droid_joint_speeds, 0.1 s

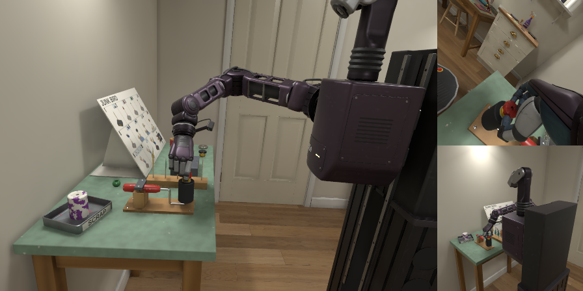R joints 99 40 -111 104 122 -46 -51, 440 -39 94, 0 0 -100, -13 99 0, 15, tips 14 20 90, 14 58 92, 5 37 62, -8 34 55, -18 33 50. Torso joints 605. Base. Camera 338 602 400, 3 -95 -30, -100 -5 7

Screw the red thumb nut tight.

[0.30, 0.07, -0.40, 0.37, -0.56, 0.63, 1.25, 0.84, 0.000, 0.040, -0.009, 0.013, -0.049, -0.016, 0.000, 0.000, -0.011, 0.000, -0.001, -0.010, 0.000, 0.000, 0.000, 0.000, 0.000, 0.000, 0.00]
